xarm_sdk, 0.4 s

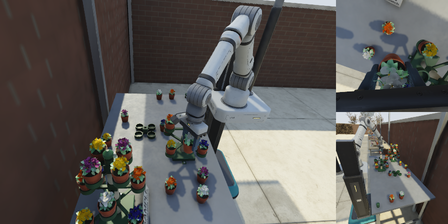R 472 -369 1008, 0 0 -100, -88 -47 0, 54. Base. Camera 988 -534 1506, -83 10 -55, 8 99 7
arm.set_servo_cartesian([472.1, -369.1, 1008.2, 180.0, -0.1, -61.9])
arm.set_gripper_position(414)
base.move(0.0, 0.0, 0.0)

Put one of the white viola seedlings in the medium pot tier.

arm.set_servo_cartesian([471.6, -369.0, 1008.7, 180.0, -0.1, -61.9])
arm.set_gripper_position(395)
base.move(-71.2, 0.0, 0.0)
